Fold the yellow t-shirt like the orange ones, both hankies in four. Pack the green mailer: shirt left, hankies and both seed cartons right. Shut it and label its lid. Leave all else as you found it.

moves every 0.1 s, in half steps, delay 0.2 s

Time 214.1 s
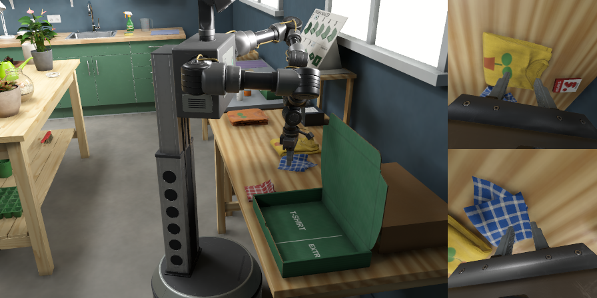C524 R566702661501600503468503405035e567599608 L583679725507599487599495515051e580580787

R500502500
R498506500
R498514498502500500500
R498520498
R498522498
R496524499
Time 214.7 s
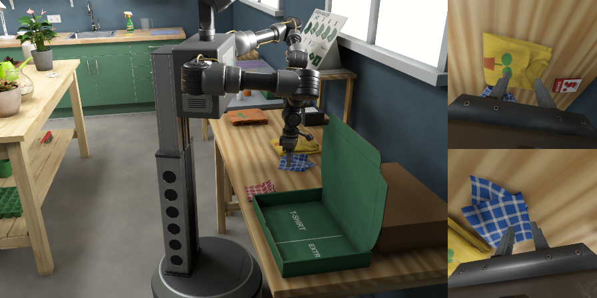C524 R565705661501600503468503405035e567602608 L583679725507599487599495515051e580580787

R496522499502500500500
R498516498
R498510498
R498506498
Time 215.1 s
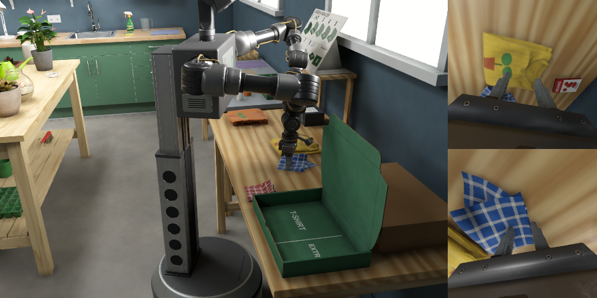C524 R565709661501600504468504405035e567605607 L583679725507599487599495515051e580580787

hold
hold
R498506498500500500493
hold
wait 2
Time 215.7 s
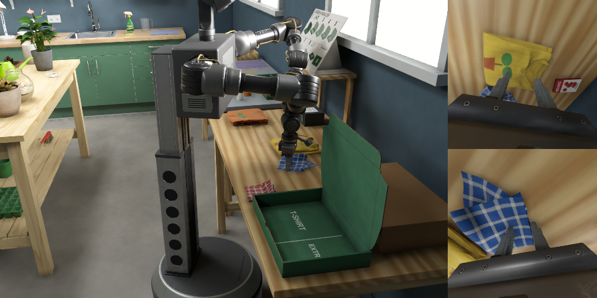C524 R565709661502600505468505405035e567605607 L583679725507599487599495515051e580580787

hold
hold
R500506498498500502497
hold
hold
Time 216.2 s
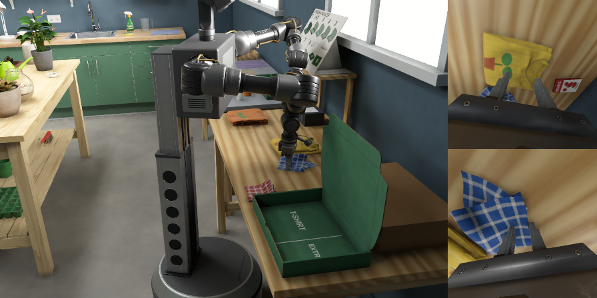C524 R565709661502600505468505405025e567605607 L582679725507599487599495515051e580580787

hold
R500506498500500500495
hold
hold
hold
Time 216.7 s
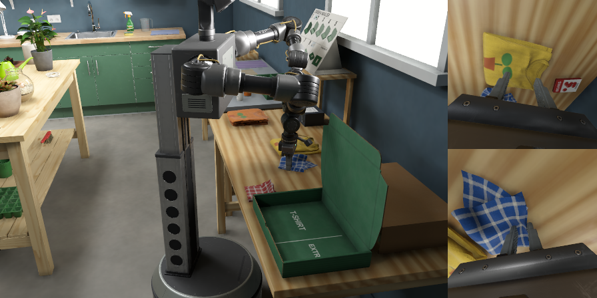C524 R565709661502600505468505405021e567606607 L582679725507599487599495515051e580580787

R500506498498500500495
hold
hold
hold
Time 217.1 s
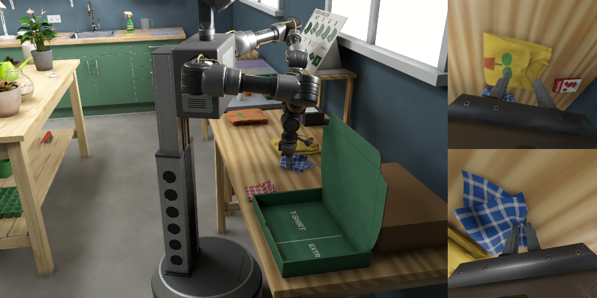C524 R565709661502600505468505405016e567606607 L582679725507599487599495515051e580580787

R500506498500500502496
hold
hold
R500506498498500500500
R500506498498500500496
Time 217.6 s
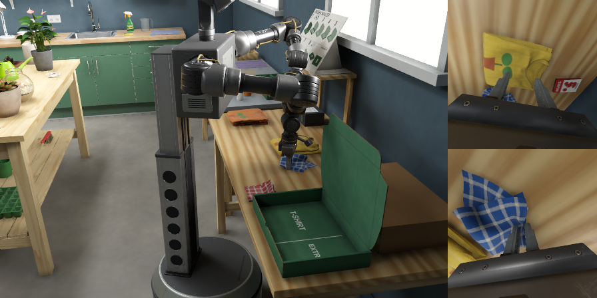C524 R565709661502600505468505405012e567606607 L582679725507599487599495515051e580580787

hold
hold
hold
R497506496500500500497
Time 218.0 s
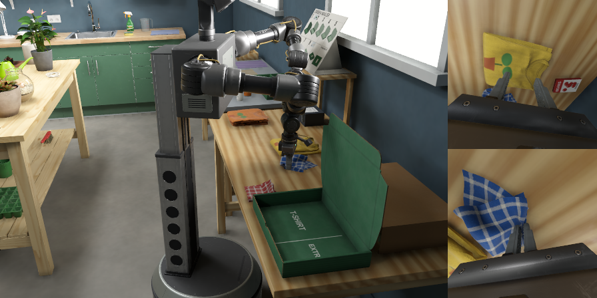C524 R565709661502600505468505405008e567606607 L582679725507599487599495515051e580580787

hold
R499506496498500502505
hold
hold
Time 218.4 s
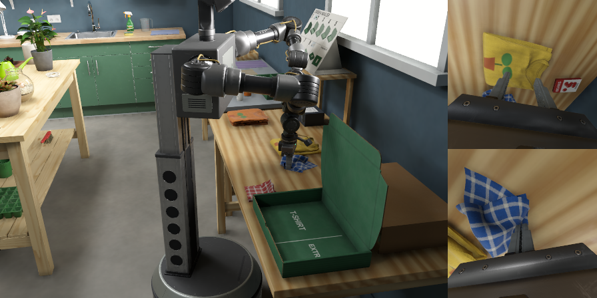C524 R565709661502600505469505405002e567605607 L582679725507599487599495515051e580580787

R498506498500500500495
hold
hold
hold
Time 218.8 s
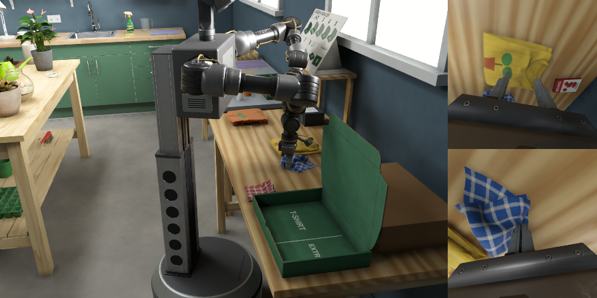C524 R565709661502600505469505405002e567606607 L583679725507599487599495515051e580580787

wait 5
R499502496
R501496494
R504488489
R505482487
R509482482
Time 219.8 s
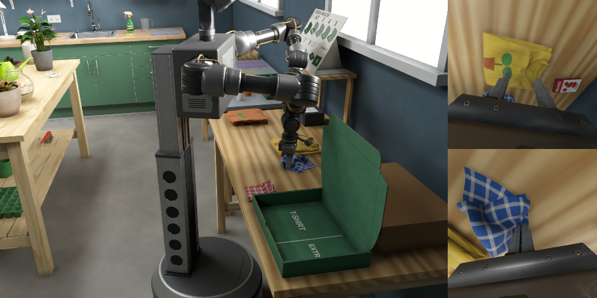C524 R565708660502600504469505405002e567605606 L583679725507599487599495515051e580580787

R511486475
R514492469
R514498467
R514500467e498492478
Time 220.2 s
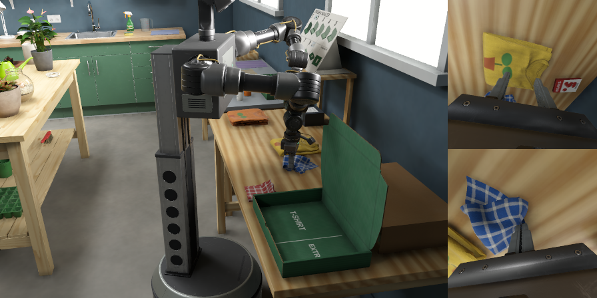C524 R567705655502600504469505405002e567602601 L583679725507599487599495515051e580580787

R514500469e497492476
R514502469e496492472
R514506469
R511510471
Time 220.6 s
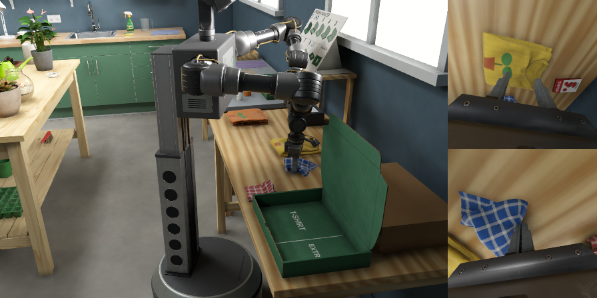C524 R570705649501600504469505405002e566600596 L583679725507599487599495515051e580580787

R508514478
R505512485
R504508489
hold
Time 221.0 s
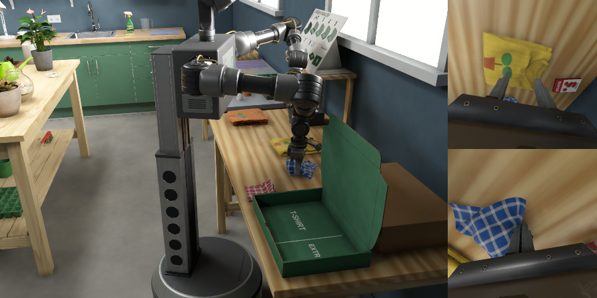C524 R572707644501600505469505405002e565601592 L583679725507599487599495515051e580580787

hold
R500500500
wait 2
R500500498500500500510
R500498498500500500518
R497498496
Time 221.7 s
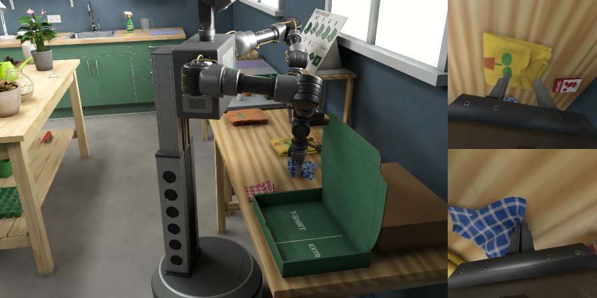C524 R572708643501600504469505405002e565602591 L583679725507599487599495515051e580580787

R497496496500500500516
hold
R499498496
hold
